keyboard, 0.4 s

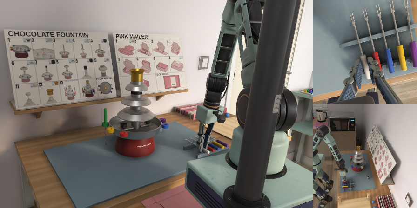R 218 473 981, -7 99 10, 82 0 57, 17. Base. Camera 1358, 1 29 96, 100 -5 0

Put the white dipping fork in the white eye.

> x17
